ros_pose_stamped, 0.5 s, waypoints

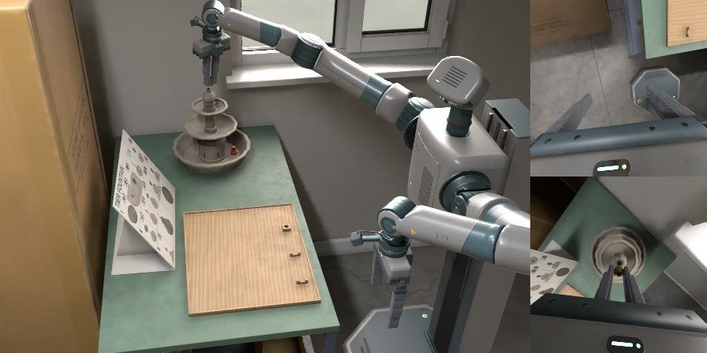R 707 -609 341, 8 -11 -99, -83 -56 0, 21. L 346 391 233, 0 0 -100, 0 -100 0, 128. Base. Camera 757 1366 1321, -10 -81 -58, -99 12 0
right_pose: {position: {x: 0.7073, y: -0.6094, z: 0.3407}, orientation: {x: 0.881, y: -0.468, z: 0.061, w: 0.030}}
right_gripper: {position: 0.0213}
left_pose: {position: {x: 0.3460, y: 0.3911, z: 0.2334}, orientation: {x: 1.000, y: 0.001, z: -0.001, w: 0.000}}
left_gripper: {position: 0.1280}
base: {forward: 0.0000, left: 0.0000, turn_left: 0.000}

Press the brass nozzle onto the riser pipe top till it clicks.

right_pose: {position: {x: 0.7075, y: -0.6105, z: 0.3407}, orientation: {x: 0.881, y: -0.468, z: 0.061, w: 0.031}}
right_gripper: {position: 0.0000}
left_pose: {position: {x: 0.3460, y: 0.3911, z: 0.2335}, orientation: {x: 1.000, y: 0.001, z: 0.000, w: 0.000}}
base: {forward: 0.0000, left: -0.0002, turn_left: 0.000}
